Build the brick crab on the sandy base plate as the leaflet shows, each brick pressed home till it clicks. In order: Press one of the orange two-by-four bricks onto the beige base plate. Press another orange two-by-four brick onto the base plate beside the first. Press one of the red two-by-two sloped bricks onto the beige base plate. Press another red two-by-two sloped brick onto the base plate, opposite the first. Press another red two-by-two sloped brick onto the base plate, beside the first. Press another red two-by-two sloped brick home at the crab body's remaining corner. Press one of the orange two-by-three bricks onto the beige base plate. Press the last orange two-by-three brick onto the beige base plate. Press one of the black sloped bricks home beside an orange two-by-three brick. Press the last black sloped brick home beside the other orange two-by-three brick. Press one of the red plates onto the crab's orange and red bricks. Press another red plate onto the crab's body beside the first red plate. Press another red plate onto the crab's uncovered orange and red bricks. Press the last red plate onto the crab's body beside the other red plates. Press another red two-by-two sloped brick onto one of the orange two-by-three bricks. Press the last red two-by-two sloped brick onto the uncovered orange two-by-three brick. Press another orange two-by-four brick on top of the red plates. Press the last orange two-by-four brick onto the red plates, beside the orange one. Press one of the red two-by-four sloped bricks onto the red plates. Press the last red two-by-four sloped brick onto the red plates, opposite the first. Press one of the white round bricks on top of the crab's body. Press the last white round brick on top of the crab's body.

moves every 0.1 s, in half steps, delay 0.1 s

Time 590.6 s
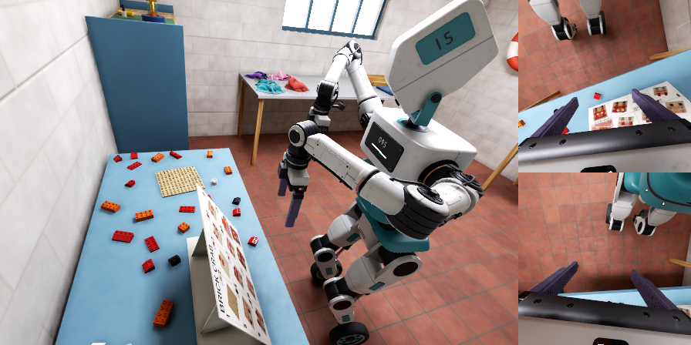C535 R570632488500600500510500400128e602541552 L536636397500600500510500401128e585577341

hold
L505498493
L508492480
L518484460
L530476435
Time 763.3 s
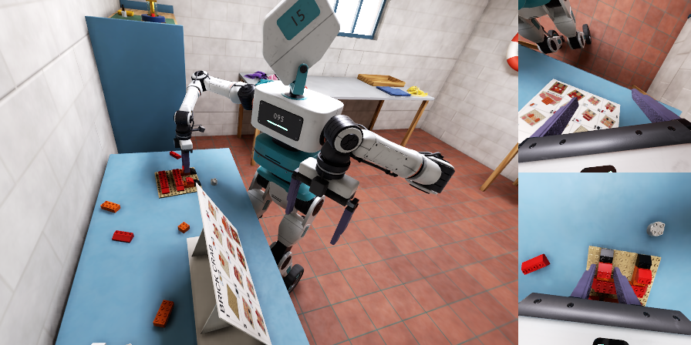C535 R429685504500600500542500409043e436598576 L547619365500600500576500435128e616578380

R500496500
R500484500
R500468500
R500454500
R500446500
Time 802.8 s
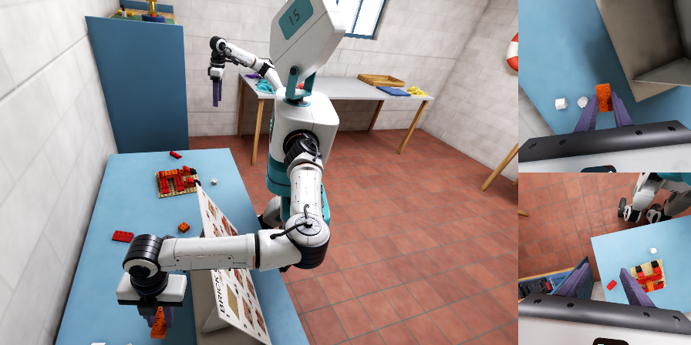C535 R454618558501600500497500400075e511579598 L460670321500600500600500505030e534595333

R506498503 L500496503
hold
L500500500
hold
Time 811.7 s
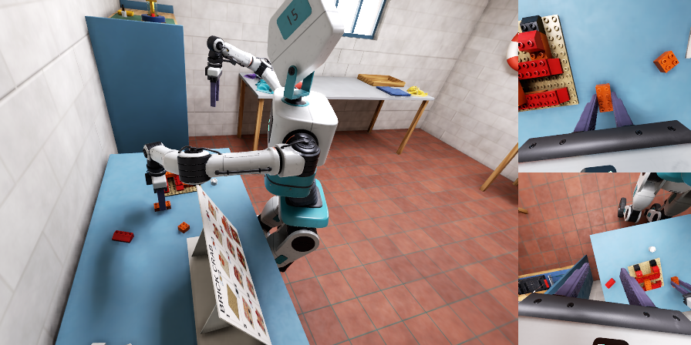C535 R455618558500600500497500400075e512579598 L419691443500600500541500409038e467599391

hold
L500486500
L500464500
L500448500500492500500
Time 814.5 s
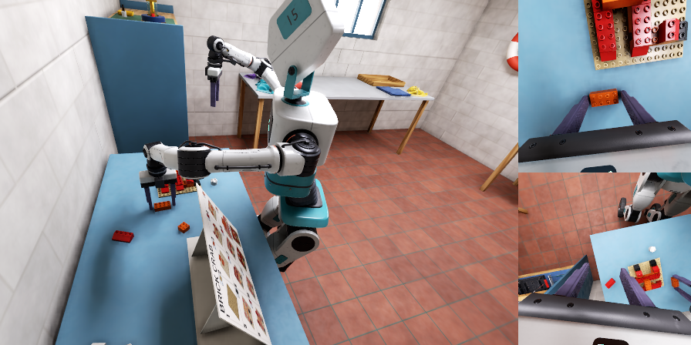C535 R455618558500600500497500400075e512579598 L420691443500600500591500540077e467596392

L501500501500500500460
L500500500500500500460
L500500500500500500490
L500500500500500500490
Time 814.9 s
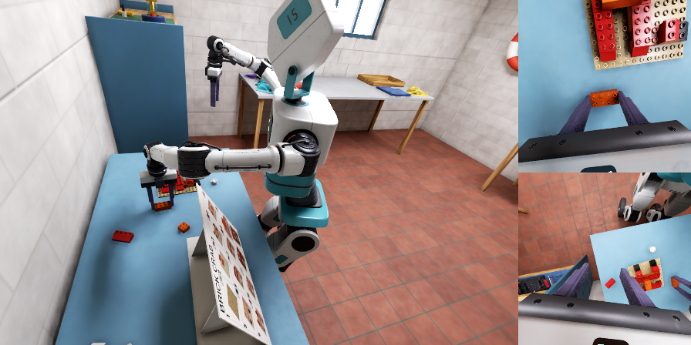C535 R455618558500600500497500400075e512579598 L420691443500600500591500540062e467596392

L500498500500500500490
L500482500
L500460500
L501438501
L500426508
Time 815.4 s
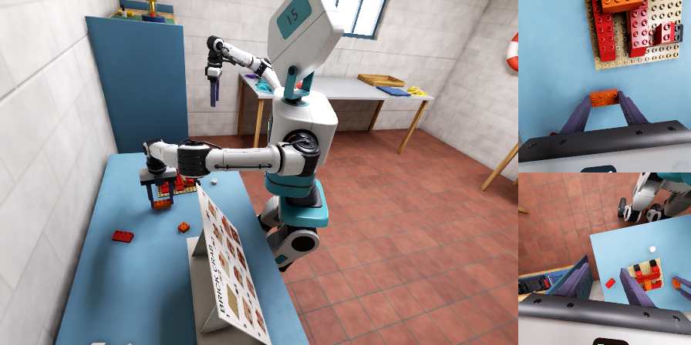C535 R455618558500600500497500400075e512579598 L420685443500600500591500541062e467591390

L498436540
L497456574
L496478595
L495492605
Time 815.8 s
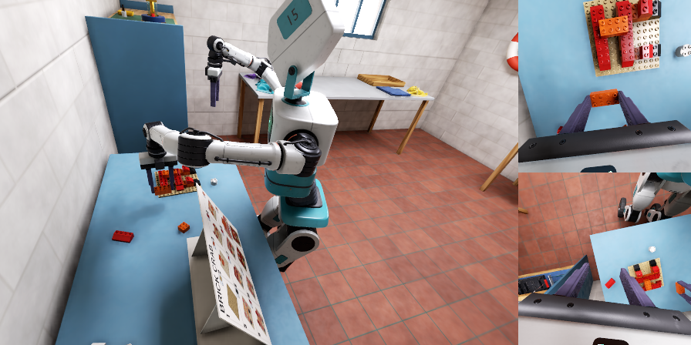C535 R455618558500600500497500400075e512579598 L419673455500600500591500541062e465588402

L496502601501500501500
L496508592
L495514569
L497518547
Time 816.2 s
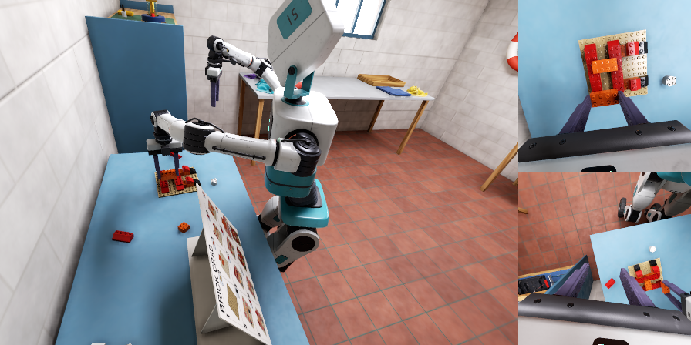C535 R455618558500600500497500400075e512579598 L419673474501600500591499541062e465591417

L498514523
L499510507
hold
hold
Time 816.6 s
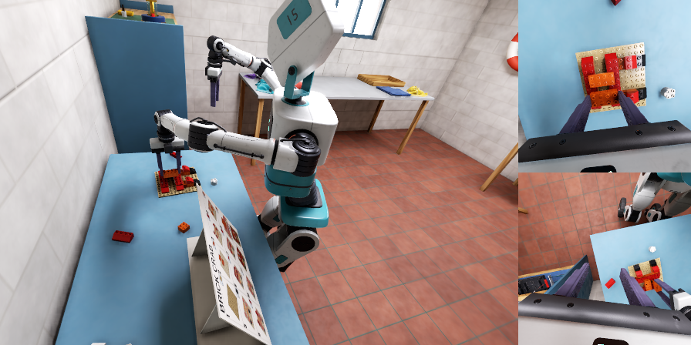C535 R455618558500600500497500400075e512579598 L418676480500600500591500541062e466594424

hold
L499500499
hold
hold
hold
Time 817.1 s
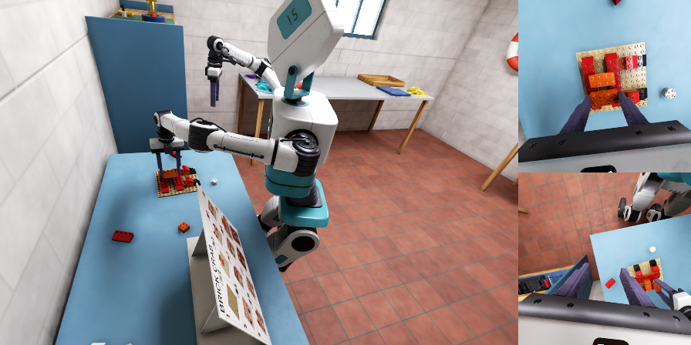C535 R455618558500600500497500400075e512579598 L418676480500600500591500541062e466594424

L499522504
L495540509
L495530511
L496512510
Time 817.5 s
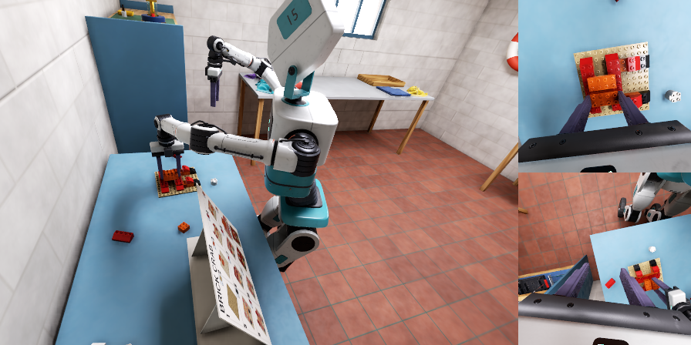C535 R455618558500600500497500400075e512579598 L417682482501600500591499541062e467598428

L494506503
L494506497
L494504495
hold
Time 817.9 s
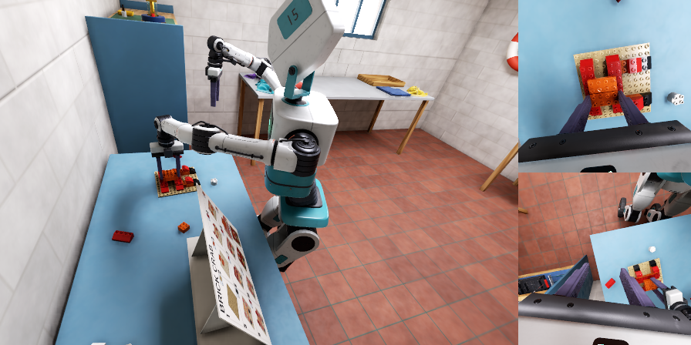C535 R455618558500600500497500400075e512579598 L416683482500600500591500540062e467599429

L500514497
L503526500
L504526501
L506524500
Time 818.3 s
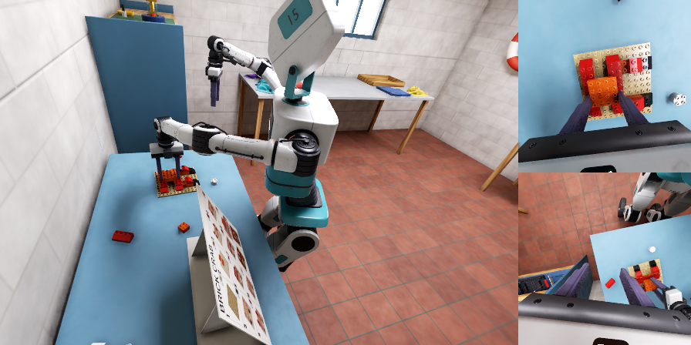C535 R456617558500600500497500400075e512579598 L416683482500600500591500541062e467599429

hold
hold
L503512500499500499505
L500502500499500499512
L500500500
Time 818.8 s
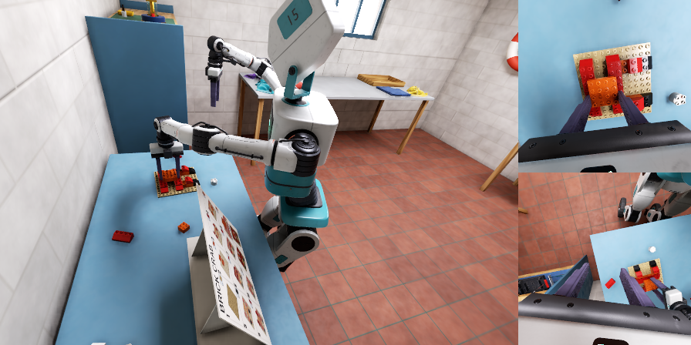C535 R455618558500600500497500400075e512579598 L416683482500600500591500540064e467599430

hold
hold
L501494501
L500474500
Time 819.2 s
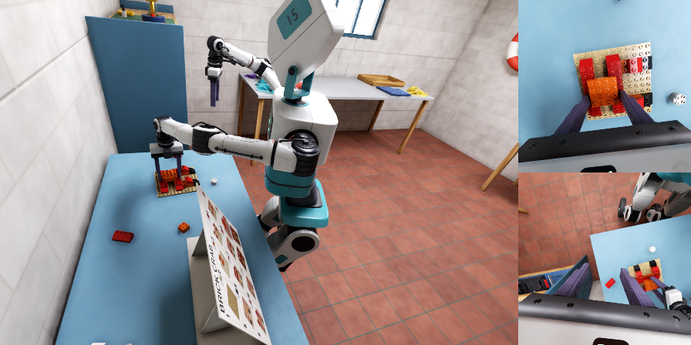C535 R455618558500600500497500400075e512579598 L416683482500600500591500540074e467599429

L498454493500500500510
L492450462500504500500
L483456427500510500500e489458430
L477474399501514499500
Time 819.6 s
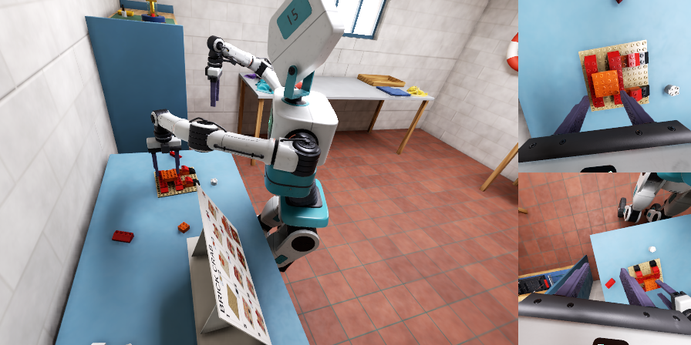C535 R455618558500600500497500400075e512579598 L414673474500600500593501537085e465591420

L475490386501518499500
L474498382500524500500
L474500382499526499500
L474500382499526499500
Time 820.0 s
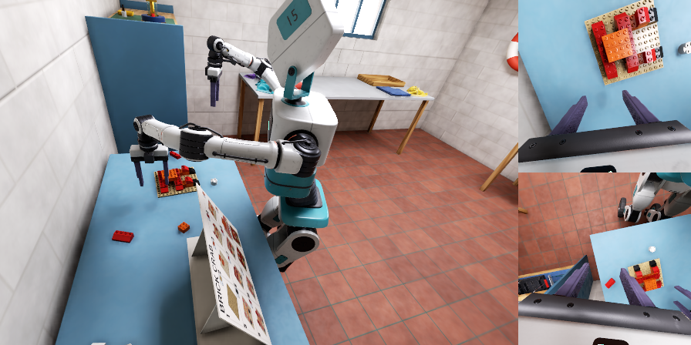C535 R455618558500600500497500400075e512579598 L408671448500600500598500521084e465589400

L474500382500526500500
L474500382500526500500
L474502382499524499500
L474504388499522499500
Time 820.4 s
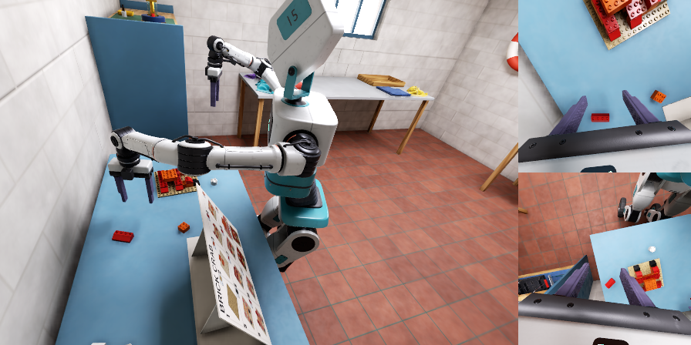C535 R455618558500600500497500400075e512579598 L403672421500600500600500501084e468591387

L477508396499518501500
L482522414499512501500
L485536437
L492548468
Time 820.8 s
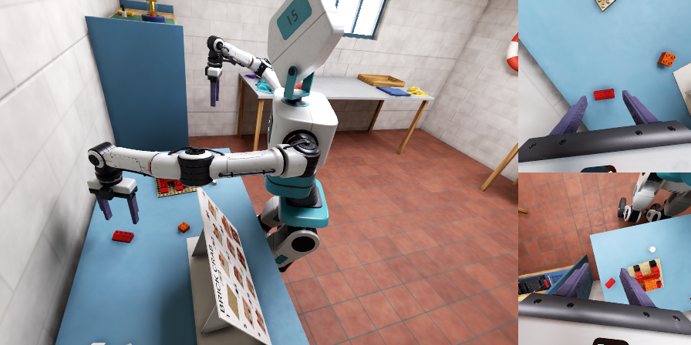C535 R455618558500600500497500400075e512579598 L398676402500600500600500491084e470595382

L498550490
L500538500
L499520501
L499508501500502500500
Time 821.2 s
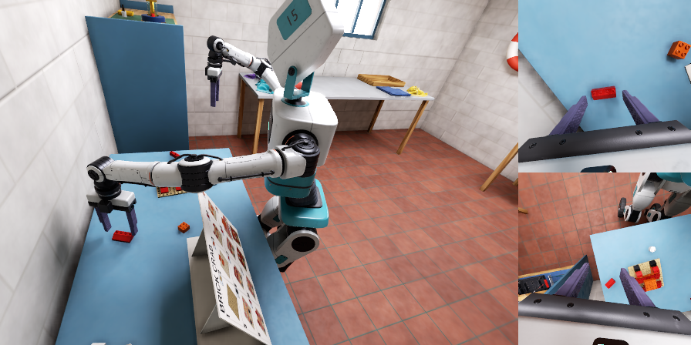C535 R455618558500600500497500400075e512579598 L398684401500600500600500492084e469600384

L500504500
hold
hold
hold
L500510500500498500494
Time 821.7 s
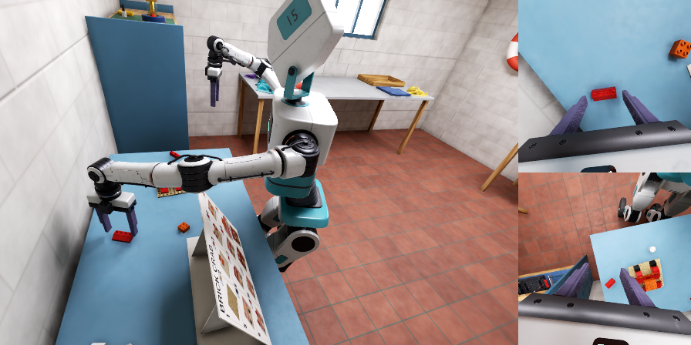C535 R455618558500600500497500400075e512579598 L398685401500600500600500491084e469600384

L500522500
L500528500
L499526499
L500518500
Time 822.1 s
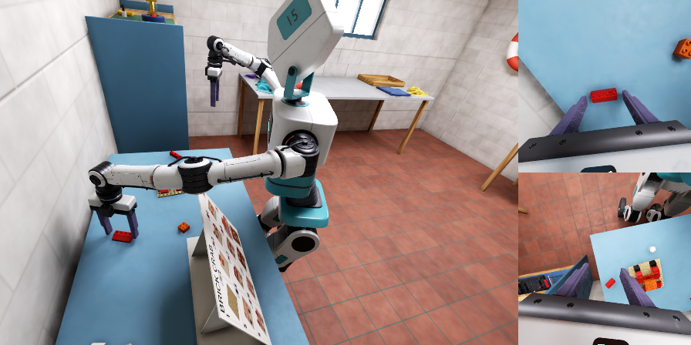C535 R455618558500600500497500400075e512579598 L398690401500600500600500491079e469603386

L501508501499500501460
L500500500499500501460
L499498499500500500460
L499500499500500500490
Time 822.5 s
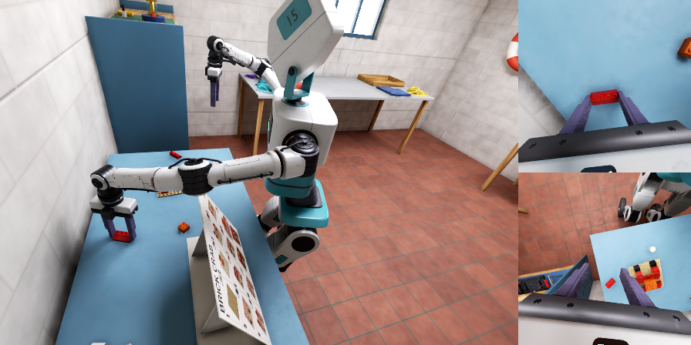C535 R455618558500600500497500400075e512579598 L398691401500600500600500491062e469604386

L501498501500500500490
L500480500500500500490
L499458499
L500434500e501458487
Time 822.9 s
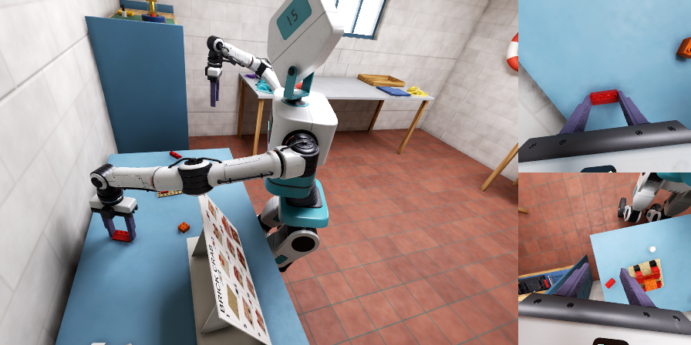C535 R455618558500600500497500400075e512579598 L398688401500600500600500491062e469601384

L503420508500498500500e501450484
L514430538501492499500e503456491
L522454570501488499500
L528476592499482499500
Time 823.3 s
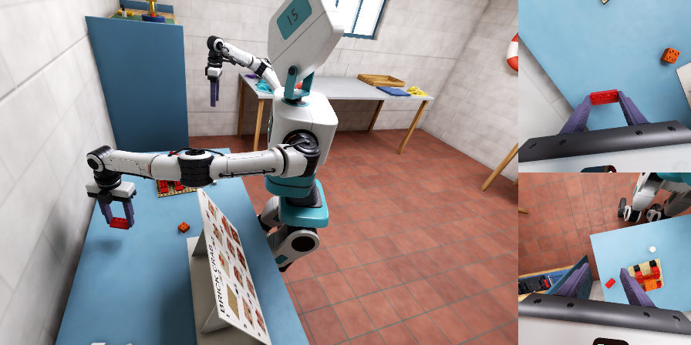C535 R455618558500600500497500400075e512579598 L400673406500600500600500496062e470591382

L532490607500478500500
L532498609501474499500
L532500609501472499500
L535500612500472500500
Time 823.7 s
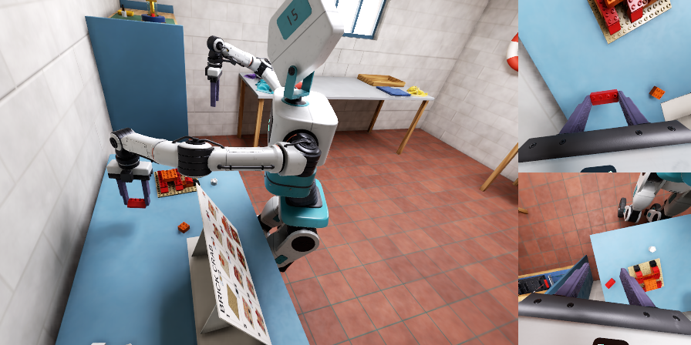C535 R455618558500600500497500400075e512579598 L407671430500600499599500514062e467589390

L535500612501472501500
L532500609503474500500e489494561
L532502607501478499500e492492570
L532504601500482500500e494498571
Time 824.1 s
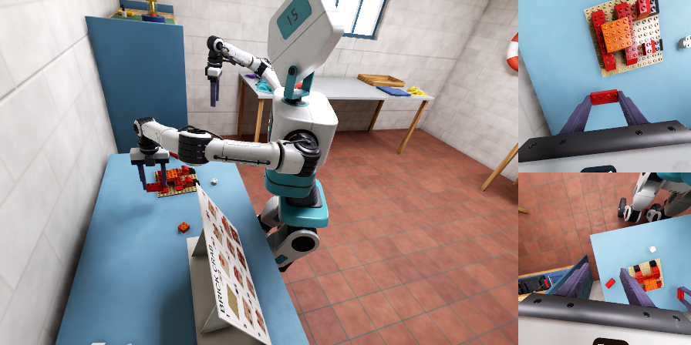C535 R455618558500600500497500400075e512579598 L413671451500600500595500531062e466588400

L528510592500488500500
L521518569501494501500
L513524545
L506522520
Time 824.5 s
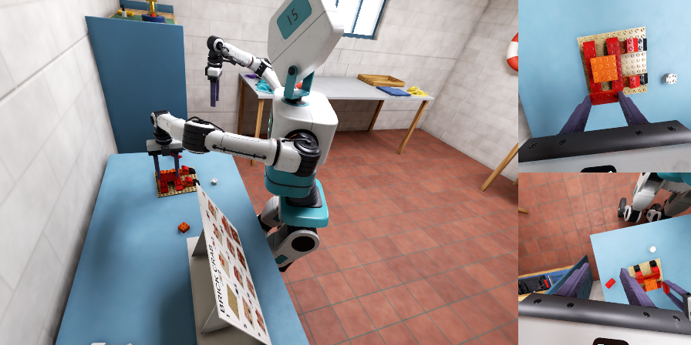C535 R455618558500600500497500400075e512579598 L420674472500600499591500541062e465590416

L502512504
L500504500
L500502500
hold
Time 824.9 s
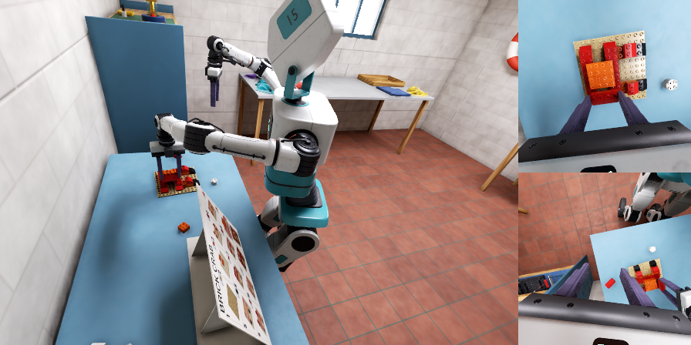C535 R455618558500600500497500400075e512579598 L420676474500600500591500541062e465591416

hold
hold
L499520501
L496538504
L497530509
